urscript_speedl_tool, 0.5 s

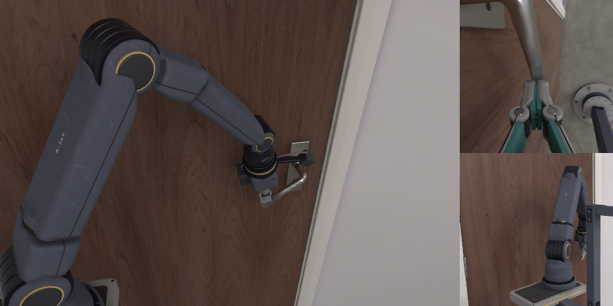R 77 606 590, 14 95 28, 17 25 -95, 0. Camera 1587, 0 63 77, 100 0 0

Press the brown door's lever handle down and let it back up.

speedl(in_tool([-0.020, -0.018, -0.065, 0.00, 0.00, 0.00]), a=5)
rq_move(255)
